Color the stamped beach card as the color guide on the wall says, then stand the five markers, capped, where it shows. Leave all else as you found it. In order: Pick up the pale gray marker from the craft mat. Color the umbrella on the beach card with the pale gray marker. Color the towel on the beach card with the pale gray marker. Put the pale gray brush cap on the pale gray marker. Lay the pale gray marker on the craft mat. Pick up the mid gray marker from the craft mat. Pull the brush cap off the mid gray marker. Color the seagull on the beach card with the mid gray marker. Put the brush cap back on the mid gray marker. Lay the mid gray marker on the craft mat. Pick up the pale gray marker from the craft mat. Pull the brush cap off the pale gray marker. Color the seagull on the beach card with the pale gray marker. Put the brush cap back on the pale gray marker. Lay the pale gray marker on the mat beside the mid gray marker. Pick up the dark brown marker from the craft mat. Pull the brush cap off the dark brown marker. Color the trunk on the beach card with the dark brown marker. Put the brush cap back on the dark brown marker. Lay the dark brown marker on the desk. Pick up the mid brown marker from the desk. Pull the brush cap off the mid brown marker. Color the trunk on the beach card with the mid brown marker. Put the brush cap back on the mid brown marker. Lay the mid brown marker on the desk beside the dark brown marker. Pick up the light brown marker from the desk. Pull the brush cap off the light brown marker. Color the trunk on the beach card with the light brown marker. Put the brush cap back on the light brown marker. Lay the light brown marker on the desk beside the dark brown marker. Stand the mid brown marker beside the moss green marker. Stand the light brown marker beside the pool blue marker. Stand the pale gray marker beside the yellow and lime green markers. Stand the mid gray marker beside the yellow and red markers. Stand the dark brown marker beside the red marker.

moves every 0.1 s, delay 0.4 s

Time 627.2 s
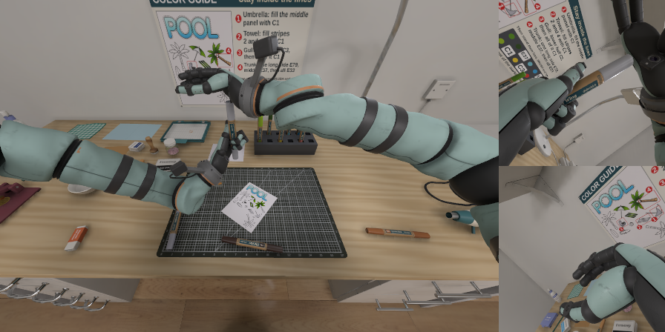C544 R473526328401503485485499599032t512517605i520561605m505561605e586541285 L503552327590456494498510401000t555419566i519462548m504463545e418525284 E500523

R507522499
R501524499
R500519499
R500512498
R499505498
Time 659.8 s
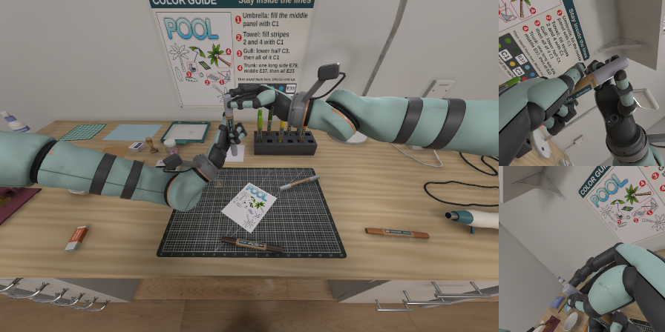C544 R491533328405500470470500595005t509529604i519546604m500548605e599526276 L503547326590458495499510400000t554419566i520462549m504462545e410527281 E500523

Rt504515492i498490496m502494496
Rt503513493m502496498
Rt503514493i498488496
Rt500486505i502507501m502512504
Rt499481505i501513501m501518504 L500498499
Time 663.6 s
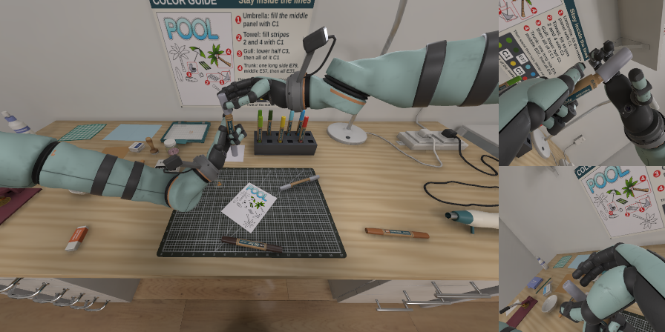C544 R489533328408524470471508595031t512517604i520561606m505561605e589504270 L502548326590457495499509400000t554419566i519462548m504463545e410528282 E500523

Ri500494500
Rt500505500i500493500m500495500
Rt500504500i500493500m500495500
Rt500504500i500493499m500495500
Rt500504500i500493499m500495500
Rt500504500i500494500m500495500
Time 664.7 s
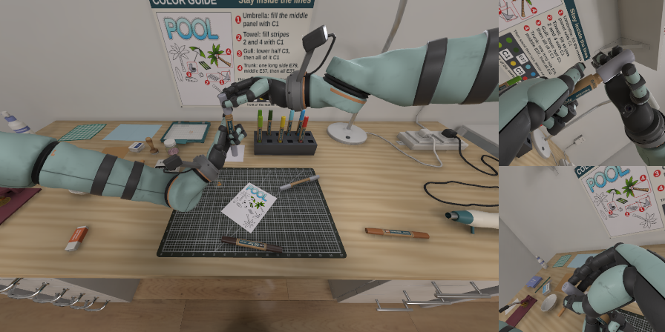C544 R489533327408525470471508595011t512526605i521548606m505551605e589503269 L502548326590457495499509400000t554419566i519462548m504463545e410528282 E500523

hold
Ri499493498m499495498
hold
hold
R500498499501500501500t502513496i498492497m500494497
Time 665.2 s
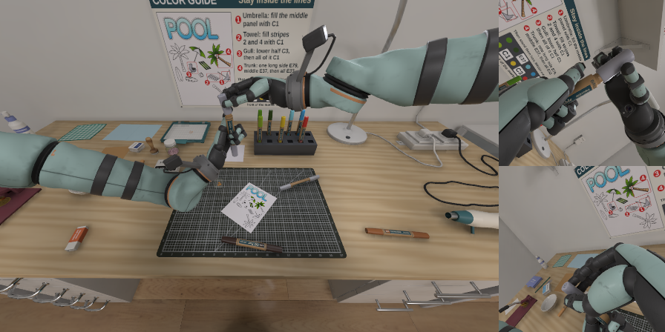C544 R489533327408525470471508595009t513527605i520548606m505550605e589503269 L502548326590457495499509400000t554419566i519462548m504463545e410528282 E500523

R500498499502500503500m500493497
R501499498502499505500t502514496
R501498498502499505500i498492497
R501498498502500505500m500494498
R501498498502500505500
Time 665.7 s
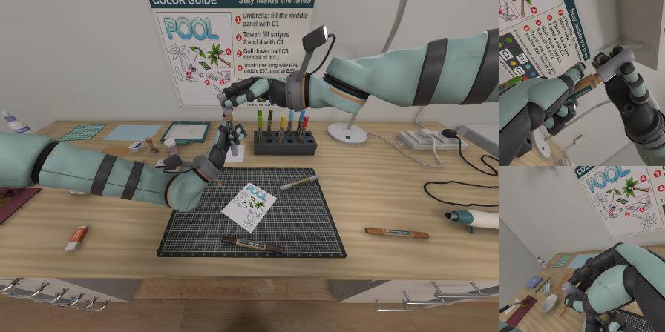C544 R489533327408525470471508595008t512528604i521547606m505550605e589504270 L502548326590457495499509400000t554419566i519462548m504463545e410528282 E500523

R501498498502499505500
R501498498502499506500
R501498498502499506500
R501498498502499505500
R501497498502500505500
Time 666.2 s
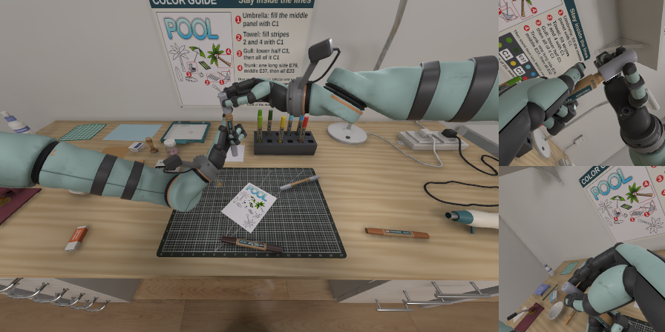C544 R489532327406517470470502595008t513528605i520547606m506549605e594512272 L502548326590457495499509400000t554419566i519462548m504463545e410528282 E500523

R500493498502500504500
R500485497501500503500
R499479497
R498480497
R499485497
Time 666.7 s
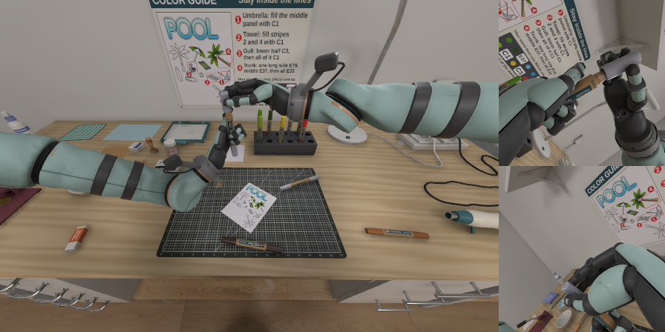C544 R490531327405510469469496595008t513528605i520547606m506549605e597521275 L502548326590457495499509400000t554419566i519462548m504463545e410527282 E500523

hold
R500497499
hold
hold
R500498497501500498500 L500503499
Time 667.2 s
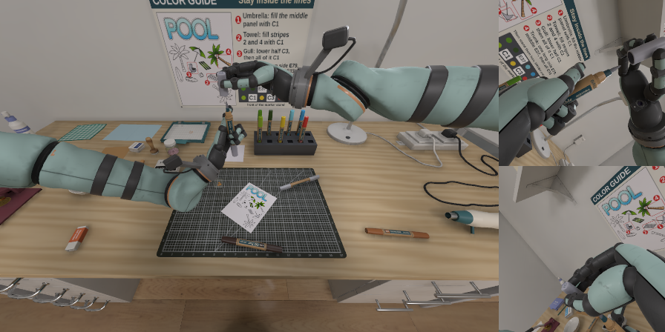C544 R490523326405507470469493595008t513528605i520547606m506549605e597517273 L502548326590457495499509400000t554419566i519462548m504463545e410528282 E500523

R502500497503500497500 L500509500499500499500
R504511498507500493500 L499514502494501495500
R507525498511500489500 L497515504489501491500e504518506
R512537498514499485500 L494510506484501487500
R515545497517499482500 L493505507479502483500
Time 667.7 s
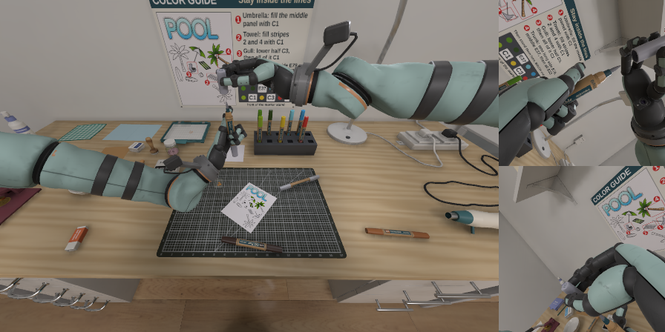C544 R490522326405508470469493595008t513528605i520547606m506549605e596516273 L502549326590457495499509400000t554419566i519462548m504463545e410528282 E500523

R517548496518499479500 L492502506476502481500
R519550497518498477500 L492502506476501481500m500497499
R521550497518497476500e496491498 L492503506476501481500
R523549497518497475500e495490498 L493503506475502480500
R524548498518497475500e494492500 L494503505475502480500
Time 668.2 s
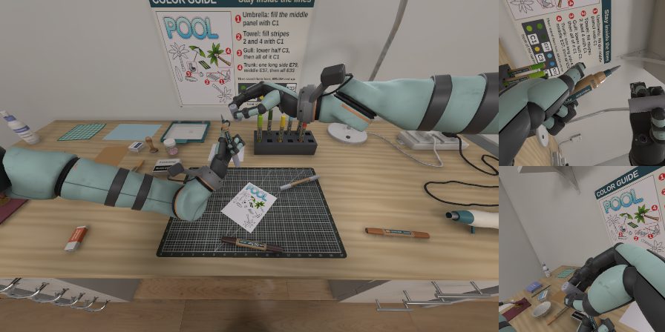C544 R495539325410536474465479591008t513528605i520547606m506549605e599516271 L500555329580440506496485401000t554419566i519462548m504463545e410537283 E500523

R525548498517496475500 L495503504476501481500
R526546497516495475500 L495503504476501481500i500496497m500495499e497503499
R526543498514495476500 L495504503476501481500
R523536498512495479500 L496503502476501481500
R518527498510495484500e500506504 L497503501475502480500
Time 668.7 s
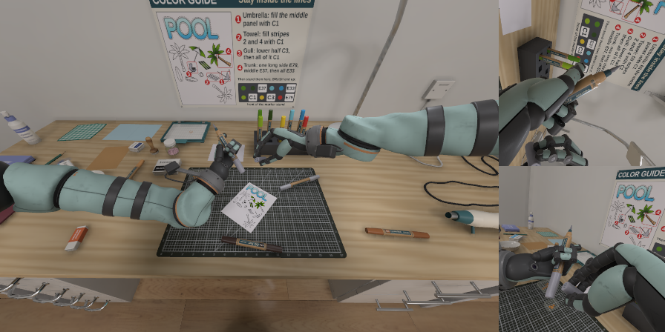C544 R508569325438578491449468580008t513528605i520547606m506549605e600513269 L495557334554425538479445419000t554419566i519462548m504463545e406543282 E500523

R512517498506497489500e502510504 L498504501475502480500
R507509499503499493500e499506504 L498505501476501481500
R503504499502499496500e499504503 L498506500476501481500
R501500499e499502502 L499506499476501481500
Re497499502 L500507498476501480500
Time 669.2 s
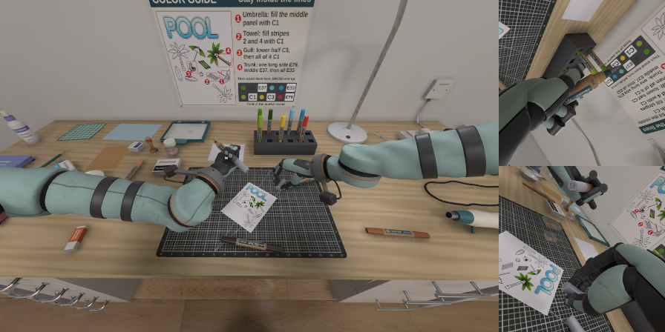C544 R523592325473596509430474567008t513528605i520547606m506549605e600515270 L492560337529436571452426452000t554419566i519462548m504463545e403545281 E500523

L500507498476501480500
L501509497475501481500
Rt503514495m499493496 L503510496476501481500
L504511494476501480500
L505512493476501480500
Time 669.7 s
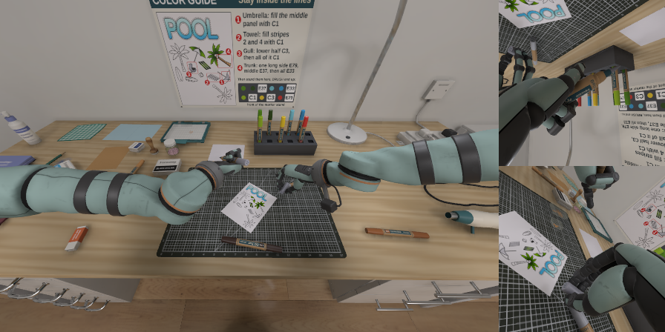C544 R525595325480597512427477565008t513528605i520547606m506549605e601517270 L491565338512469594425435488000t554419566i519462548m504463545e400545279 E500523

L506513492477501481500
L507515491479501482500
L506515492482500485500e499512499
Rt501514496m500495498 L505514494487500488500e500512500
L503517496493501493500
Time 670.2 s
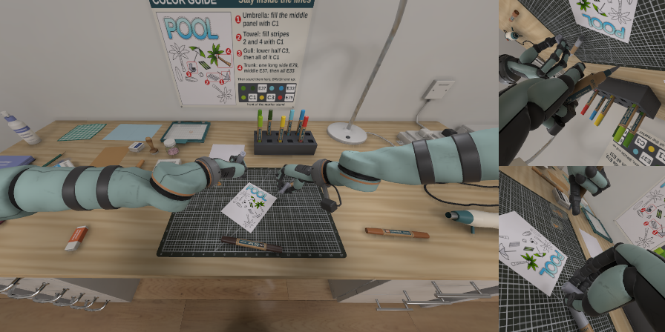C544 R525595325480597512427477565008t513528605i520547606m505549605e601517270 L493573336509512599406469513000t554419566i519462548m504463545e397547277 E500523

L501520497497501497500
L500517498
L500512498
L500505499
hold
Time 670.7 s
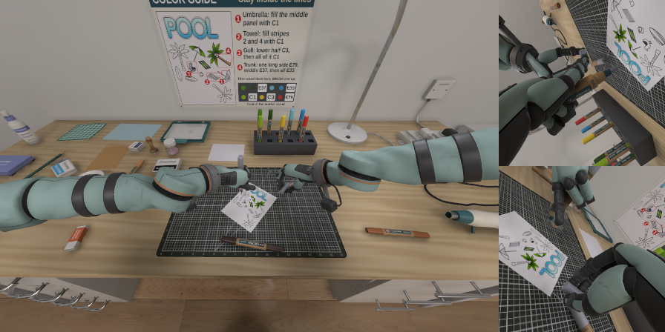C544 R525595325480597512427477565008t513527605i520547606m506549605e601516270 L496583333516538591402498518000t554419566i519462548m504463545e396554276 E500523

hold
hold
hold
hold
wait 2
L501501500
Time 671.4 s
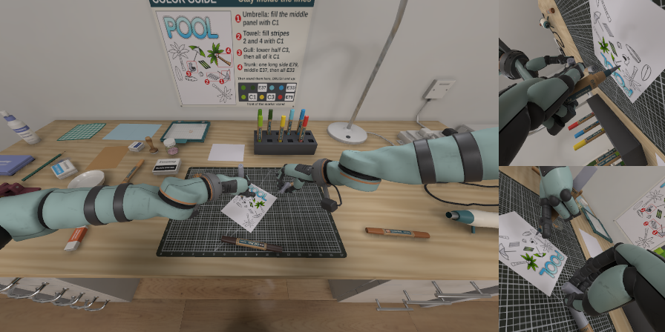C544 R525595325480597512427477565008t513528605i520547606m506549605e601516270 L496589332517538591402499519000t554419566i519462548m504463545e396559276 E500523

L502504500
L501504500
L501502500
L501501499
L500501498
L500500498
L500499497
L500499497
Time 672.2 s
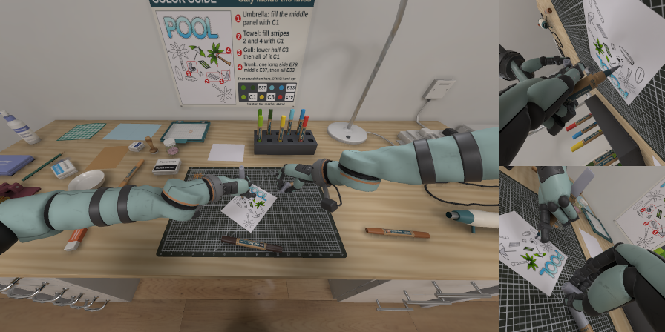C544 R525595325480597512427477565008t513528605i520547606m506549605e601516270 L496591333517538591402499519000t554419566i519462548m504463545e397561276 E500523

L500499497
hold
L500499498
L501499498
L501499497
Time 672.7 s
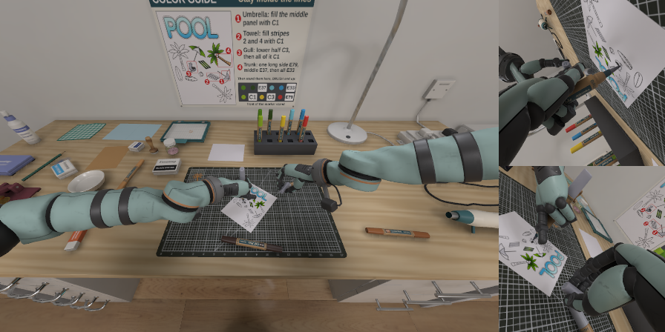C544 R525595325480597512427477565008t513528605i520547606m506549605e601516270 L497592332517538591402499519000t554419566i519462548m504463545e397562276 E500523

L502499498500500500500
L502499499
L502498499
L502498499i500496498
hold
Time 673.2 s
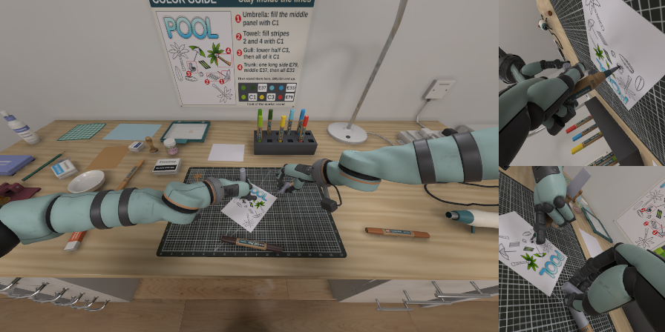C544 R525595325480597512427477565008t513528605i520547606m506549605e601516270 L497592331517538591402499519000t554419566i519462548m504463545e397562276 E500523

L501499500
hold
hold
L499499499
L498498499
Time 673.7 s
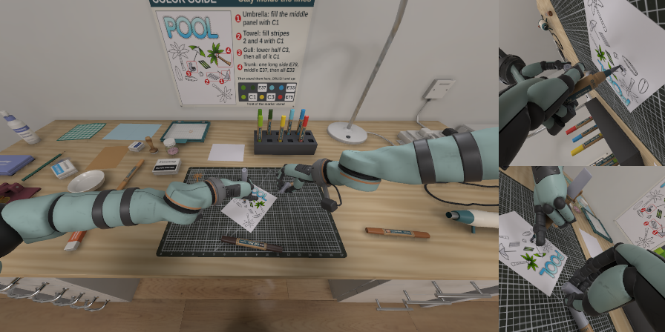C544 R525595325480597512427477565008t513528605i520547606m506549605e601516270 L498592331517539591402499519000t554419566i519462548m504463545e398562276 E500523

L497498500
hold
Rt500514495 L498499501
hold
L499499501
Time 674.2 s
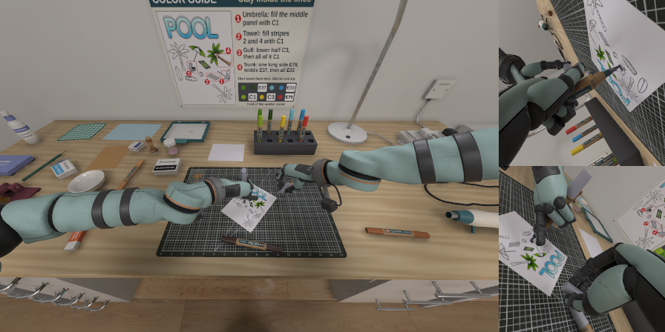C544 R525595325480597512427477565008t513528605i520547606m506549605e601516270 L498592331517539591402499519000t554419566i519462548m504463545e398562276 E500523

L500498501
L500498501
hold
L499499500
hold
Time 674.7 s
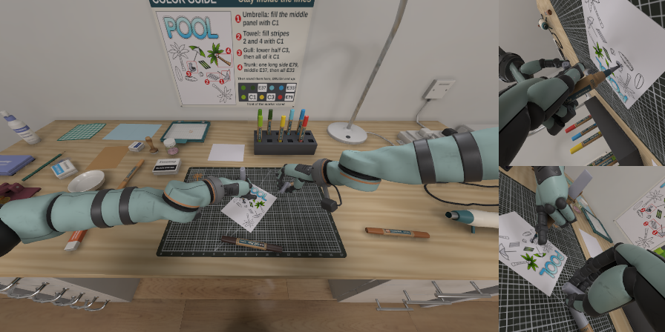C544 R525595325480597512427477565008t512528604i520547606m506549605e601516270 L497592332517539591402499519000t554419566i519462548m504463545e397561276 E500523

L499499499
hold
Rt502513496 L499498498
L499498497
L500499497
L501499497
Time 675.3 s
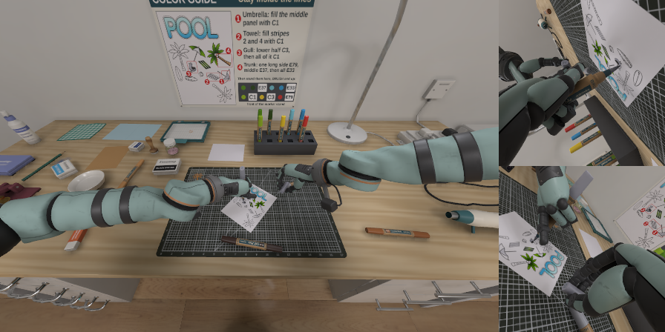C544 R525595325480597512427477565008t512528604i520547606m506549605e601516270 L497592333517538591402499519000t554419566i519462548m504463545e397561276 E500523

hold
hold
L500496499
L500494499
L500493499
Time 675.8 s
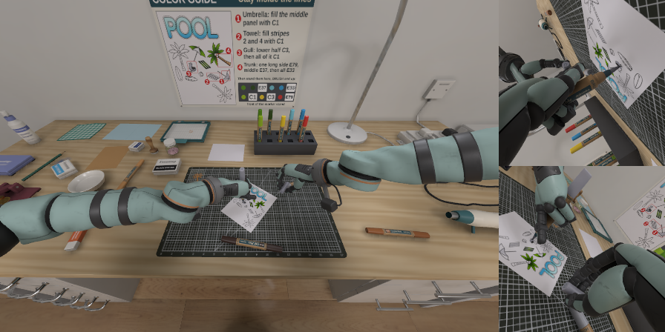C544 R525595325480597512427477565008t512528604i520547606m506549605e601516270 L497592332517538591402499519000t554419566i519462548m504463545e397561276 E500523

L500493499
L500494499
hold
Rt503513496
hold
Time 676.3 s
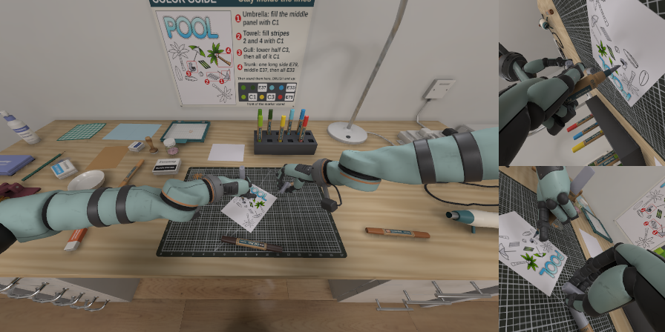C544 R525595325480597512427477565008t512528604i520547606m506549605e601516270 L497590332517538591402499519000t554419566i519462548m504463545e397560276 E500523

R500498499500500501500
R501494499500500503500 L500494499
R504489501501500505500 L500487499501500501500
R508481503502501509500 L501479499505500504500
R511472505502501513500 L503473499510499507500
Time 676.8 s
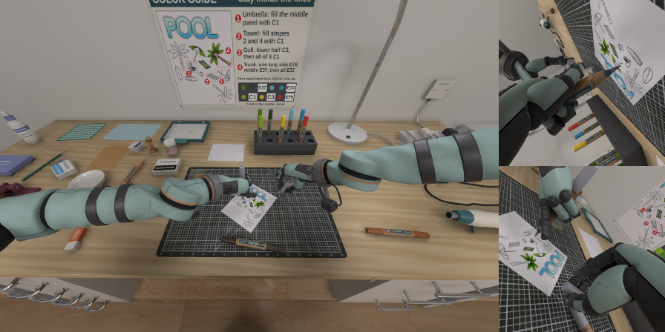C544 R525595325479597512427477565008t513528604i520547606m506549605e601516270 L497590332517538591402499519000t554419566i519462548m504463545e397559276 E500523

R513462508501500518500 L504471500515499512500
R511453510499499522500 L504471502521499516500
R504448509493497524500 L504471502524499518500
R496445508488494523500 L504471502524499518500
R487446507483493521500 L503473502524499518500e513483507
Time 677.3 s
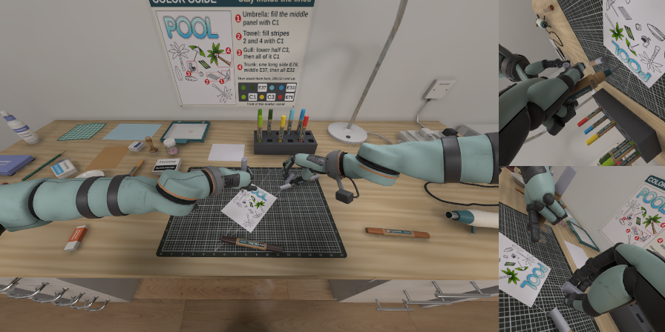C544 R528585327463592514433463565008t513528605i520547606m506549605e607518265 L497580332514529595402489518000t554419566i519462548m504463545e398554277 E500523

R480449505479492519500 L502474502525499519500
R475454503477493516500 L503475501524499519500
R471458501475493514500 L503476501524498519500
R469461500473494512500 L502477501524498519500
R467464499472495511500 L502478501524499519500
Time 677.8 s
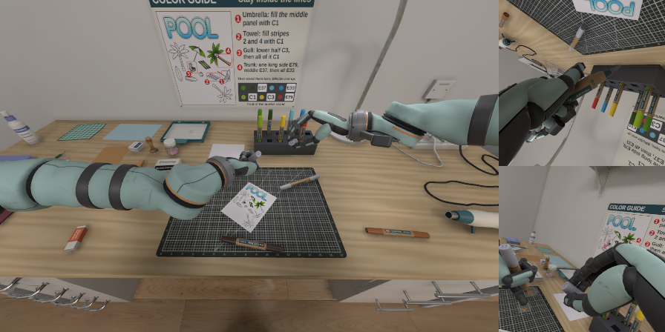C544 R527559332430572496446451568008t513528605i520547606m506549605e606511262 L499565334509492599411455505000t554419566i519462548m504463545e404544281 E500523

R465467497472496510500 L502480501524499519500
R465469496472497509500 L501482500524498519500e505489501
R466472496473498508500 L501483500524498520500
R468476496474499506500 L501484500524499520500
R475487496479499505500 L500486499523499519500
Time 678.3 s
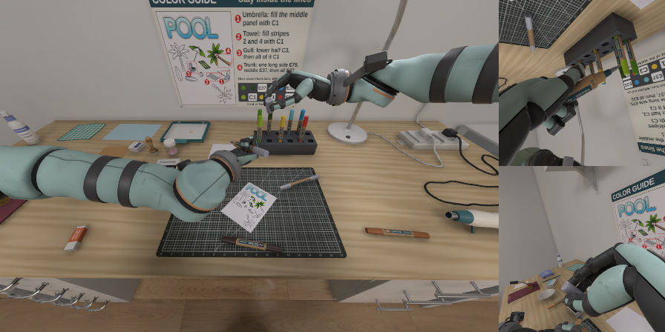C544 R509534332418536455446478581008t513528605i520547606m506549605e592506269 L501551335519449584436429471000t554419566i519462548m504463545e409538283 E500523

R483497497486499504500 L500488498523499519500
R492505498493500502500 L500490498524499520500
R498508498 L500492498524498520500e502491499
L500494496523499520500e502489498
L499497495523499520500e501491498
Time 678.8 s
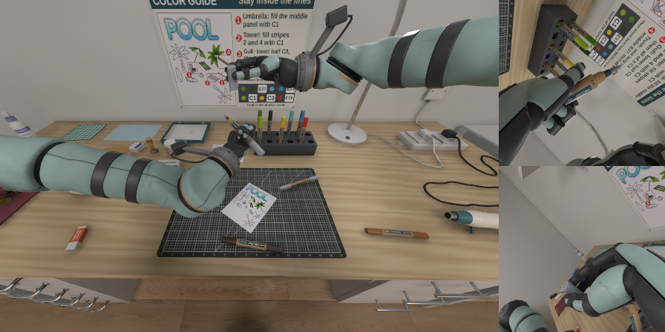C544 R492522330418502443443510582008t513528605i520547606m506549605e581504274 L502542335542427555464432437000t554419566i519462548m504463545e411533283 E500523

L499500494523499520500e500492498
L499503493523500520500e500493498
R500499499 L498506492522500520500e501493498
L498510491520500519500e502495499
L499510492518501516500e502497500
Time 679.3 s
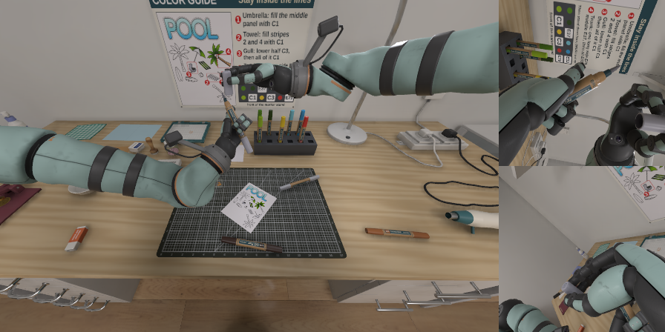C544 R491524330418499443443512581008t513528605i520547606m506549605e580505275 L503540332569431522488459410000t554419566i519462548m504463545e411527282 E500523

L499508493514501513500e502497500
L499505494509500509500e501499500
L499503496506500505500e502500501
hold
hold
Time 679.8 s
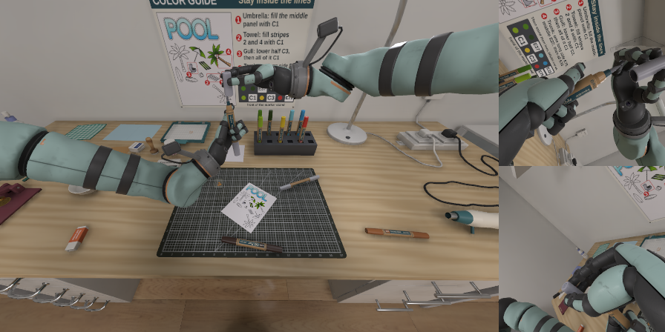C544 R491525330418499443443512581008t513528605i520547606m506549605e580506276 L503546328588453501496491400000t554419566i519462548m504463545e411523281 E500523

hold
R500500499500502500500t501515495i498491497m499493497
R500501499500504501500t501516494i498491496
R500501499501505501500i498490496
R499503499501505501500 L501498498500500501500
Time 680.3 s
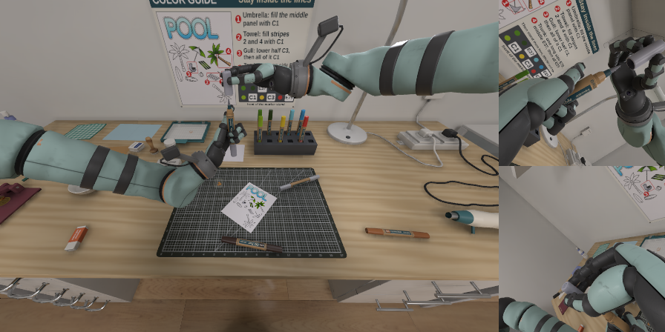C544 R491524330418499443443512582008t513528605i520547606m506549605e580506275 L503548327592461496496501400000t554419566i519462548m504463545e411522280 E500523

R499507499500504501500
R500510499
R500511498
R500510498
R501508499
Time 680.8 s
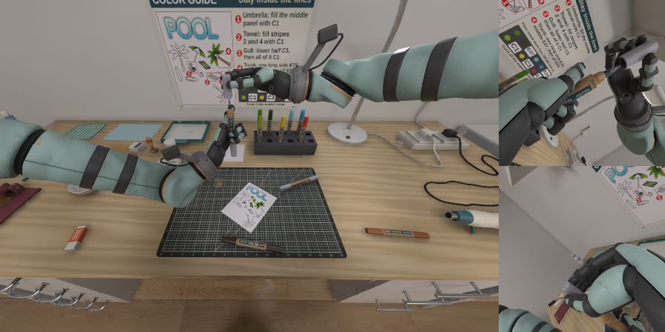C544 R491526330414499449449511585007t512528604i520547606m505549605e582506275 L503548327592462496496500400000t554419566i519462548m504463545e411521280 E500523

R500505499
R500505499 L500498499
R500505498t501512496i498493497m500495497
Rt499504499i499497499m500498499
Rt500499500i500501500m500501500
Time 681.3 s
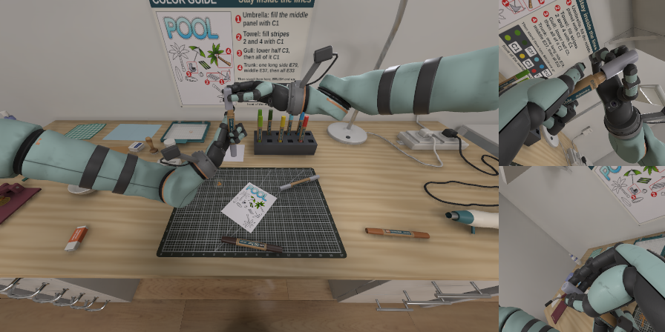C544 R491532330413498450450511586007t513528604i520547606m505549605e583509276 L503548326592462496496500400000t554419566i519462548m504463545e411521280 E500523

Rt500499500m500502500
R500498499t500498500i500502500m500502500
Rt500498500i500502500m500503500
Rt500495500i500507500m500505501
Rt500491500i500512499m500510500
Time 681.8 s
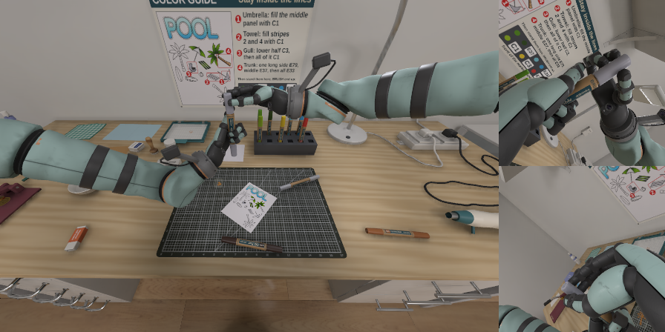C544 R491534330413498450450511586009t513527604i520548606m505550605e583510276 L503548327592462496496500400000t554419566i519462548m504463545e411521280 E500523

Rt500493500
hold
hold
hold
hold
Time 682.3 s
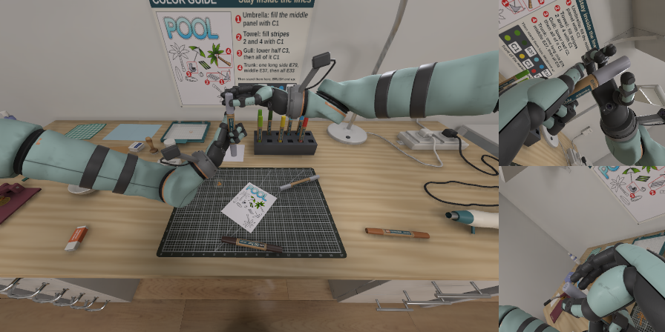C544 R491534330413498450450511586025t513520605i520557605m505558605e583510277 L503548327592462496496500400000t554419566i519462548m504463545e411521280 E500523

hold
R500494498
R500487498
R499478497502501502500
R498470496503502506500
R495470493507504513500
R489474491510508519500
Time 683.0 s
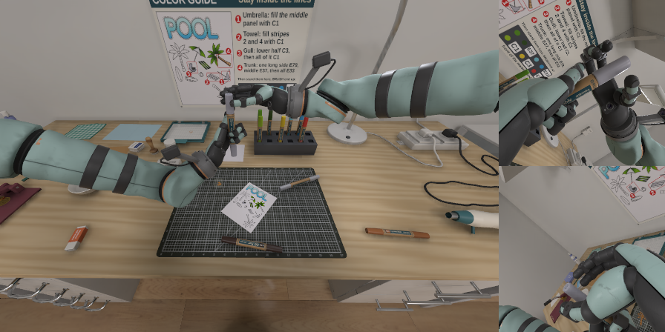C544 R491533330413498450450511586032t513517604i520562605m505562605e583509276 L503548327592462496496500400000t554419566i519462548m504463545e411521280 E500523

R477478492509515517500e503520510
R466484493505519510500e492512510
R463496495500517497500e481496506
R467506499495513487500e475479498
R477508500494510485500e474474494
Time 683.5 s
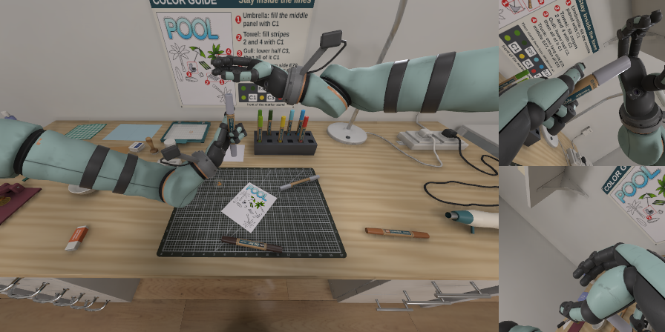C544 R488519328411487456456493590032t513517604i520562605m505562605e587511276 L503548327592462496496500400000t554419566i519462548m504463545e411521280 E500523

R485509500496507488500e479479493
R492510500498504493500
R496510500499502496500
R499509500
R500508498
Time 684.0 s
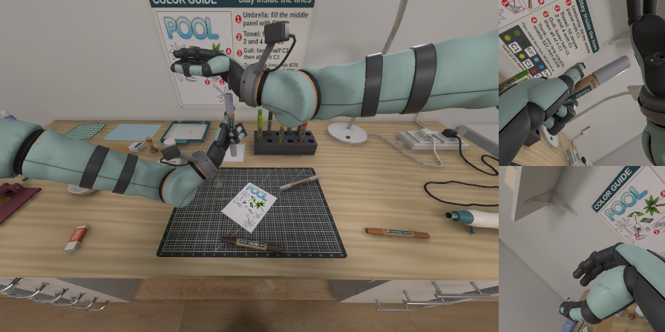C544 R471518328402494482482496598032t513517604i520562605m505562605e578505276 L503548327592462496496500400000t554419566i519462548m504463545e411521280 E500523

R501505498500500501500
R501502499500500502500 L500497499501500501500
R502501500500500503500 L501496499501500502500
R502501500500500503500
R502502499499500504500 L501495498501500502500
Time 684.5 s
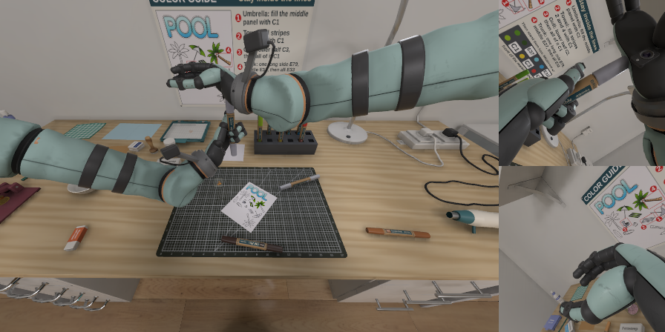C544 R468524329401501485485499599032t513517604i520562605m505562605e573502275 L503548326592462496496500400000t554419566i519462548m504463545e411521280 E500523

R501503499499500504500 L501494498
R501503500500500504500 L501493498501500502500
R501504500500499505500 L502493499501500503500
hold
hold
